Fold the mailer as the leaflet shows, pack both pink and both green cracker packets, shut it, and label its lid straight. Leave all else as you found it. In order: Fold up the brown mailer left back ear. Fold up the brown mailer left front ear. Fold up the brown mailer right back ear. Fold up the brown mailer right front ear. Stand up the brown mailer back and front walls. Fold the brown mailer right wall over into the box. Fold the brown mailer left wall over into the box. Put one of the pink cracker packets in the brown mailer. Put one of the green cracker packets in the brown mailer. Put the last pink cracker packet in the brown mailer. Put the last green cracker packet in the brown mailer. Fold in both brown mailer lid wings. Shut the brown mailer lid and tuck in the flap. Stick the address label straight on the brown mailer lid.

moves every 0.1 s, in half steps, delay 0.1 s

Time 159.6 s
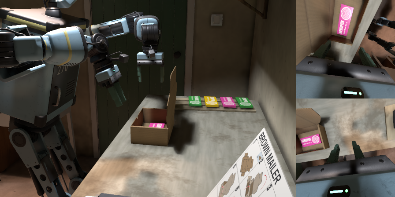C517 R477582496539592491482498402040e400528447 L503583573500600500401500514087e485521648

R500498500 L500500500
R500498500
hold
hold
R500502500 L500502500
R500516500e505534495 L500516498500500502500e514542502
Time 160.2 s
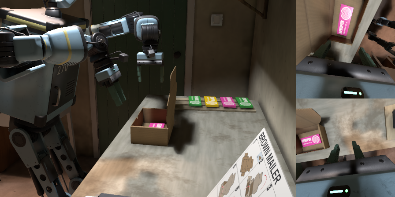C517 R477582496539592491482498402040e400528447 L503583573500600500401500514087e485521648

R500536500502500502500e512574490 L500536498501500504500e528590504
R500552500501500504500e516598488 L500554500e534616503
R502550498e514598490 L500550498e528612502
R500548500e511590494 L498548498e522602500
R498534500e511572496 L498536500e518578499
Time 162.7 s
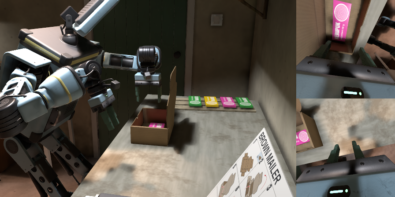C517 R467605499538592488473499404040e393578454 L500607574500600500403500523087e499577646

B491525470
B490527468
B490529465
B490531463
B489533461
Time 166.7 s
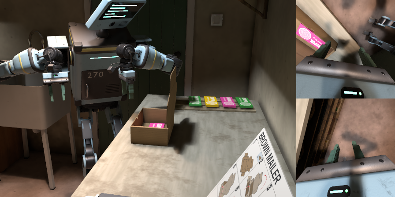C517 R396605574514591462407498462040e315578605 L479607595500600500456500590087e536575641

L625518530500470502500e597440580
L620518533500470502500e582464582
L613516542500468500500e573492587
L602514557502470500500e565506589
L587508577500470500500
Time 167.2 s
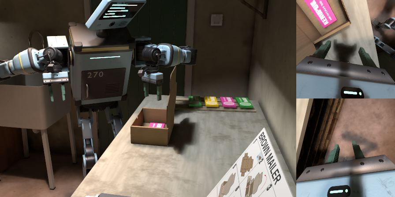C517 R396605574514591462407498462040e315578605 L511612606500600500431500573087e559567664

L572506596500470500500
L567502604500470500500
L567502600500470502500
L578504593502470502500
L586504585502470500500
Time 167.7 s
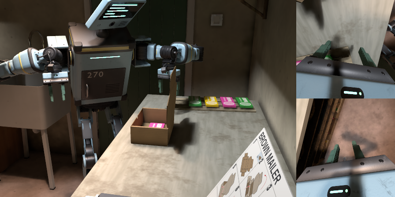C517 R396605575514591462407498462040e315578605 L532613632500600499413500550087e572569697

L593504580502470500500
L595504576500470500500
L596506574500470500500
L594508572502470500500
L585522566502470500500
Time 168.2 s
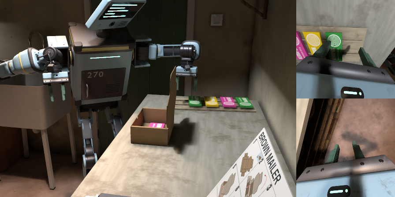C517 R396605575514591462407498462040e315578605 L559614653500600500403500523087e571567728

L566536553500472500500
L538528528500484500500
hold
L500500500
hold
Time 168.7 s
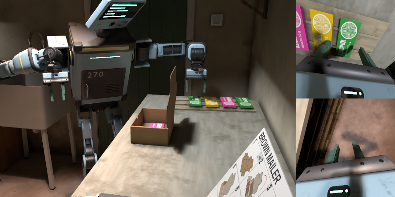C517 R396605574514591462407498462040e315578605 L569619660500600500400500510087e569567736

L500506500500500498497
L497540506500498500500
L496570510
L498562510500500500497
L499538504
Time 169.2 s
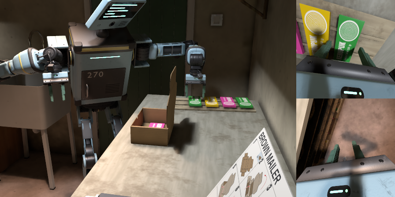C517 R396605574514591462407498462040e315578605 L568630661500600500400500509081e569567737

L500528500
L498524500500500500497
L500514500
L500506500500500500497
hold
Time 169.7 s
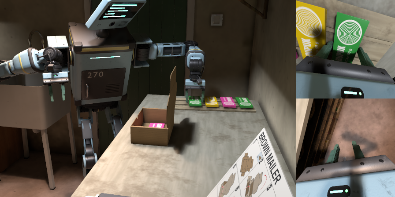C517 R396605574514591462407498462040e315578605 L568635662500600500400500509075e569568737

L500500500500500500497
hold
L500498500500500500497
hold
L500500500500500500497
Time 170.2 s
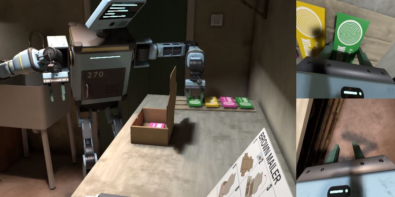C517 R396605574514591462407498462040e315578605 L568635662500600500400500509069e569568737

L500500500
L500496500
L500474500
L500448500500500500497
L494418497
L483400491500498500500
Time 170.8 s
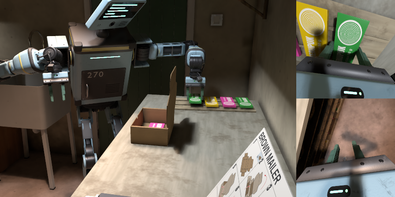C517 R396605574514591462407498462040e315578605 L568627661500600500400500509067e569566737

L450426472
L417462450500500500500
Re498500500 L400486440e521508418
L398494441
L398494441498500498500
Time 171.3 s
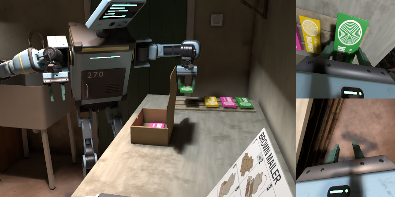C517 R396605574514591462407498462040e315578605 L549613651500600500400500509067e572568720

L396498441
L396498439
L398498439500502502500
L405498432
L416498420498502500500e467498379
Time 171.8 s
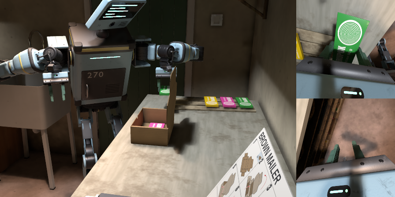C517 R396605574513591462407498462040e315578605 L520613634500600501400500509067e569570686

L436498403498502500500e455494386
L459498390500504500500e455496402
L480498385
L493498381498502500500
L501498381498502500500
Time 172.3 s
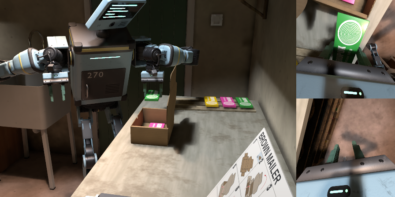C517 R396605574513591462407498462040e315578605 L506612606500600501401500511067e555569659

L505498379498504500500
L511498382
L512498384498502500500e429484436
L512498399500502500500e426482442
L510496414e429488452
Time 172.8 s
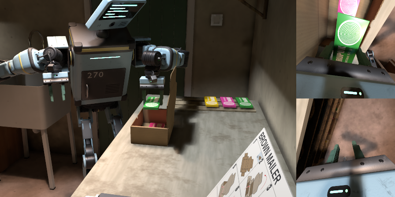C517 R396605574513591462407498462040e315578605 L506612574500600501401500514067e536566641

L510498423498502500500e426488456
L510498449
L507498481
hold
hold
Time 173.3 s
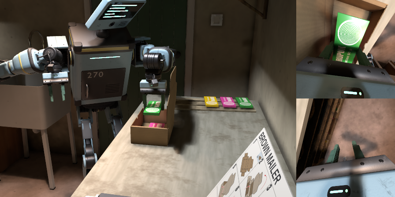C517 R396605574514591462407498462040e315578605 L507612560500600500401499515067e524564635

hold
hold
L500542498
L500584498
L502600500
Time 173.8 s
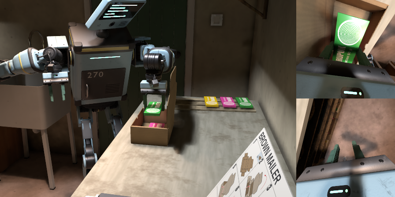C517 R396605575514591462407498462040e315578605 L508619560500600500401500515067e524570635

L502588498
L500566500
L498534500
L500512500
hold
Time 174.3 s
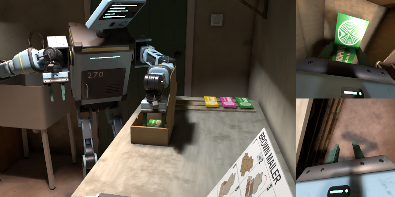C517 R396605574514591462407498462040e315578605 L508636560500600500401500514067e524577635

L500500500
hold
L498500500500500500514
hold
hold
hold
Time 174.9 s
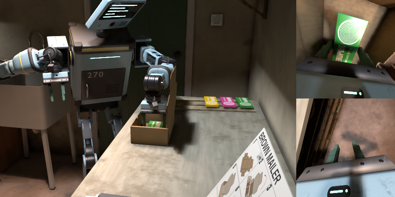C517 R396605574514591462407498462040e315578605 L508637560500600500401500514081e524578635

L502494500
L502464500e506476501
L500432500e506456499
L500416502e504454499
L499422508500500500507
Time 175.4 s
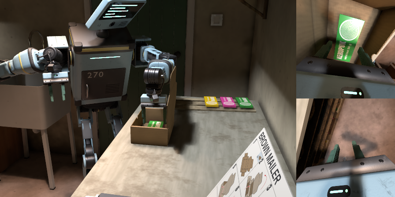C517 R396605575514591462407498462040e315578605 L508624560500600500401500515081e525570635

L497450532
L496480562
L498492579
L495490594500498500500
L491488608e575500563
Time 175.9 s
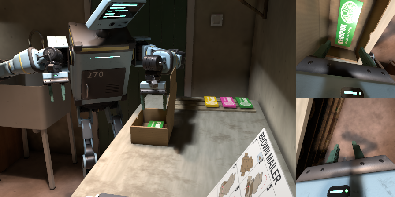C517 R396605574514591462407498462040e315578605 L507616577500600499401500514088e541569645

L493488620e572498568
L494490627e566500571
L500492628502498502500e561502576
L506496629e554502579
L519498623
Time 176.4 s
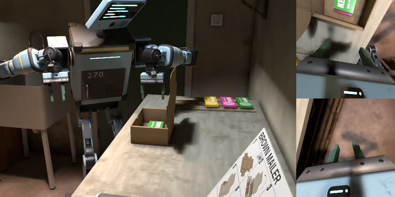C517 R396605574514591462407498462040e315578605 L507612611500600499401500513088e559569665

L536502617
L566504597502498500500
L594502574
L611504554
L619504541504498503500
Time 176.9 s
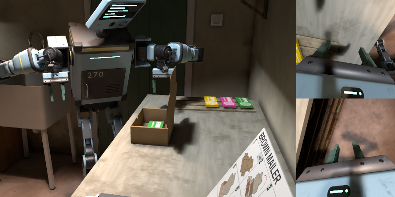C517 R396605575514591462407498462040e315578605 L528613634500600499401500512088e572570696

L620502535
L618502533
L620502533
L620502533
L620502533
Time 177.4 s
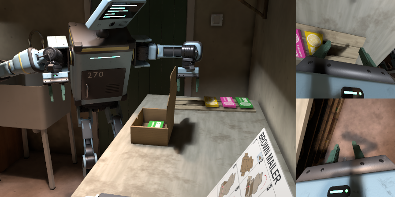C517 R396605575514591462407498462040e315578605 L561613643499600500401499511088e573569718

L618502533502498498500
L620502533
L620502533
L620502533500498500500
L618502533e503496494
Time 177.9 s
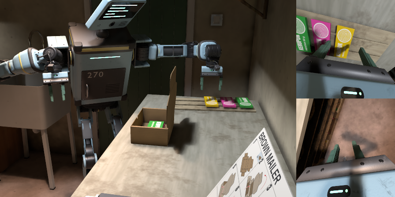C517 R396605575514591462407498462040e315578605 L595614652499600500400499510088e572569724

L607518529e504496485
L592536523
L557532511
L522514503
hold
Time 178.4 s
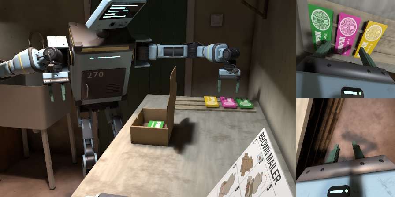C517 R396605574514591462407498462040e315578605 L615619658500600500400500510088e572569721

hold
hold
hold
hold
L499500496
hold
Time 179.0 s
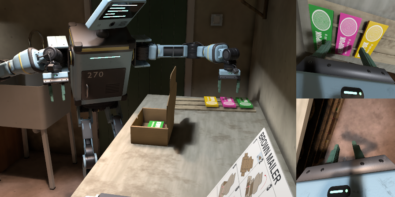C517 R396605575514591462407498462040e315578605 L615619657500600500400500510088e572569721

hold
hold
L501538496500498500497
L501574492
L501566496
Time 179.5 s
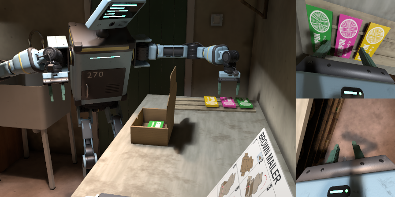C517 R396605575514591462407498462040e315578605 L615627656500600500400500509085e572571720

L502538500500500500497
L500526500
L498524500500500500497
L500516500
L502504500500500500497
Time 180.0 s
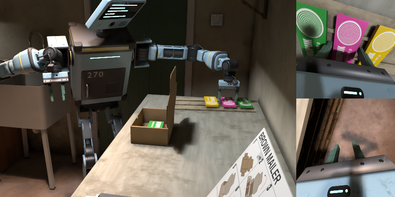C517 R396605574514591462407498462040e315578605 L615635656500600500400500508079e572572719

L500500500
L500498500500500500497
L500500500
L500500500500500500497
hold
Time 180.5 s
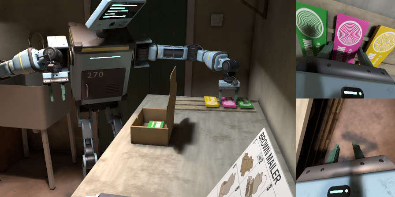C517 R396605574514591462407498462040e315578605 L615635656500600500400500508070e572572719

L500500500500500500497
hold
L500496500
L500476500500500500497
L500448500
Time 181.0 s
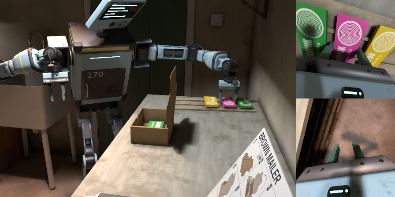C517 R396605574514591462407498462040e315578605 L615633656500600500400500509068e572572719

L494414499
L481398495
L444422485
L405464475500502500500
L387488470
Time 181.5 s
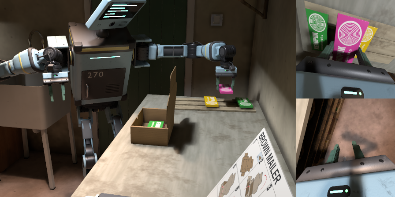C517 R396605574514591462407498462040e315578605 L603614653500600500400500509067e572569722

L383496469500502500500
L381500469e502496498
L380502467500504502500e502496486
L380500467e504498474
L380500467500504502500
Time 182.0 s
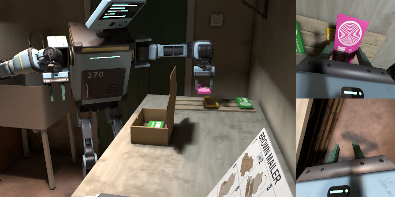C517 R396605574514591462407498462040e315578605 L571613645501600500401501512067e572568721

L380500467
L384500467500502500500
L384500467500504500500
L382500467e500502423
L382498467e495496414
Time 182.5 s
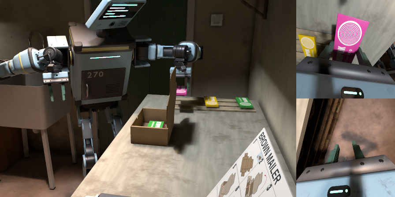C517 R396605574513592462407498462040e315578605 L538613637501600500401501515067e573569703

L386496466498500502500
L390498456
L400500442
L426498417500500500500
L454498395
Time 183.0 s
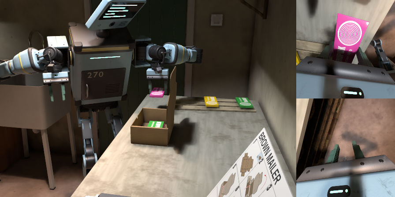C517 R396605574513591462407498462040e315578605 L510612622500600500401500514067e564570674

L474498382e451492411
L491498379e449490423
L501498379e447492429
L505498377e440492430
L509498382e434490431
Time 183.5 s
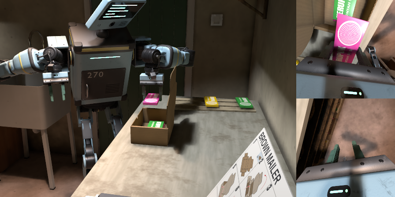C517 R396605575513592462407498462040e315578605 L506613589500600501401499514067e548568651

L510496384e427486434
L512498401
L512498413
L511496421498500498500
L508496447
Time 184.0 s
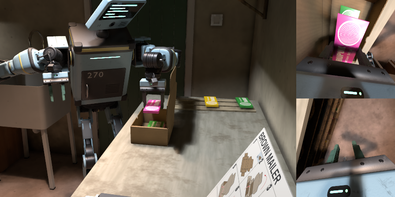C517 R396605574513591462407498462040e315578605 L507612563500600501401499514067e527565636

L505498479
L507500497
hold
hold
hold
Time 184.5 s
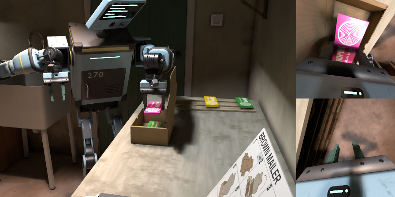C517 R396605575514591462407498462040e315578605 L508612560500600500401500514067e524565635

L492536499500502500500
L486570498
L490586498
L498580498498502500500
L500558500e502524502
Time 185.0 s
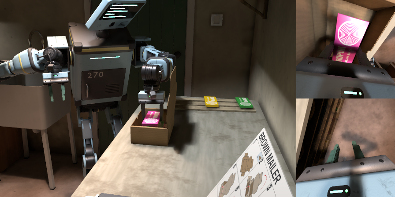C517 R396605574514592462407498462040e315578605 L505629560500600500401500516067e523574634

L500532500500500500500
L500512500
hold
hold
hold
hold
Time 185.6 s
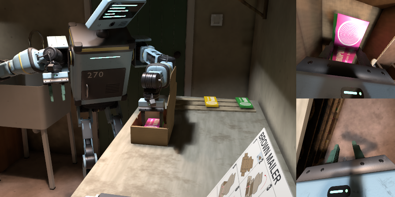C517 R396605574514591462407498462040e315578605 L506634560500600500401500516067e523575635

hold
L500498502
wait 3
L500500500500500500514
hold
hold
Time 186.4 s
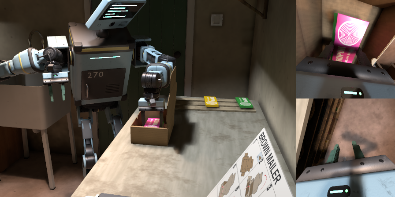C517 R396605574514591462407498462040e315578605 L505633560500600500401500516079e523575635

hold
L500484500
L500456500
L500436500
L500430502
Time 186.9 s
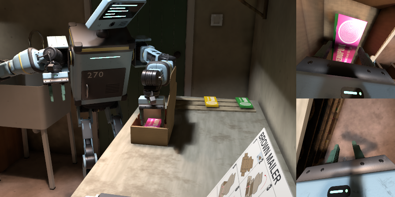C517 R396605574514591462407498462040e315578605 L506627560500600500401500516081e524571635

L499444518500500500506
L498470550
L497488572e572498542
L496492587e573498550
L494490602502498502500e576502559
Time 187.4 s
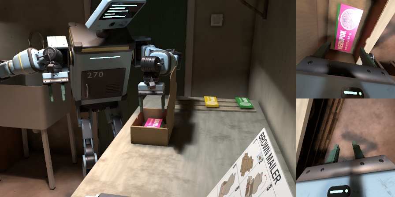C517 R396605575514592462407498462040e315578605 L505617572501600499401501516087e538568643

L492488614
L495490621
L497488621500498500500
L503494624
L511498621e554498579
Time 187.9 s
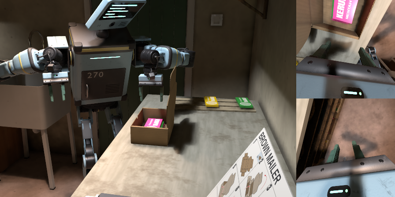C517 R396605574514591462407498462040e315578605 L504613603501600499401501514087e557570661

L526500618504498503500
L546500605
L576502581
L600504560
L613504540502498500500
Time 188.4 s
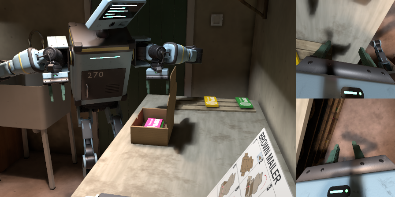C517 R396605575514591462407498462040e315578605 L519612631500600499401500513087e570570690

L617502529502498500500
L618502525e509490586
L618502525502498500500
L618500525
L619502527
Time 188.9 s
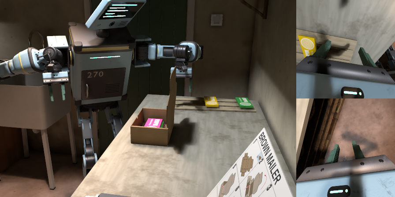C517 R396605575514591462407498462040e315577605 L552613638499600500401499512087e573569712

L618502525
L620502525500498498500
L618502525
L618502525
L618500523502498500500
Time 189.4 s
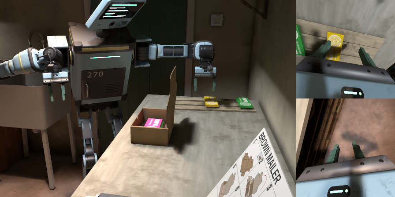C517 R396605575514591462407498462040e315577605 L585613645500600500401500511087e572569720

L618500523
L620502523e504496472
L616500522e504494462
L606498519e504494452
L597500515500498498500
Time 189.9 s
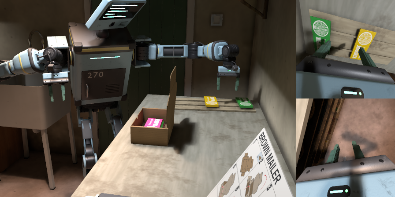C517 R396605575514591462407498462040e315578605 L617614651499600500400499510087e573568711

L581510513
L564524508
L556530507
L534520501
hold
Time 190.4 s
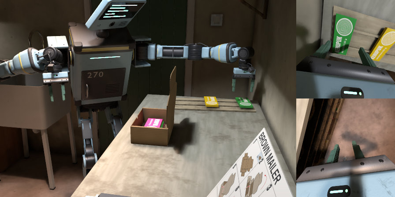C517 R396605574514591462407498462040e315578605 L636619655499600500400499509087e572568695

L501500496
hold
hold
hold
hold
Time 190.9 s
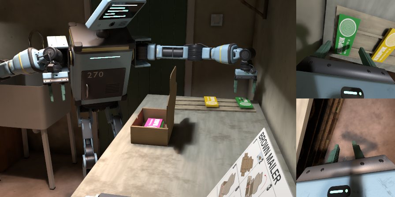C517 R396605574514591462407498462040e315578605 L637620655500600500400500509087e572568695

L500500498
hold
hold
hold
L502542498500500500497
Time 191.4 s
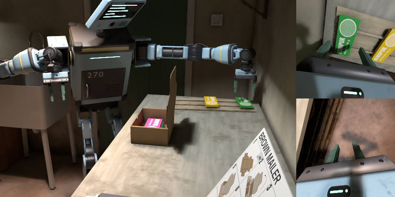C517 R396605574514591462407498462040e315578605 L637620655500600500400500509087e571568695

L505578497
L505568497500500502497
L502540498
L500526500
L500524502500500498497
